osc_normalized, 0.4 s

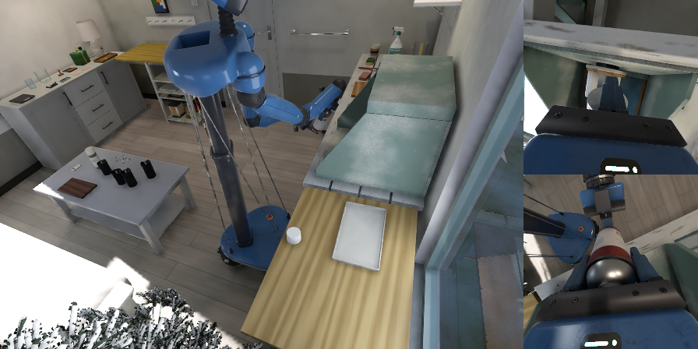R 499 194 1056, -27 27 -92, 71 70 -1, 68. L 468 222 928, 63 -67 -39, 72 69 -2, 0. Base. Camera 65 -1308 1993, 0 75 -66, 99 -11 -12

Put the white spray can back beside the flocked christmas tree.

[0.012, -0.014, 0.035, 0.000, 0.000, 0.000, -0.38, -0.005, 0.004, -0.021, 0.000, 0.000, 0.000, 1.00, 0.000, 0.000, 0.000]
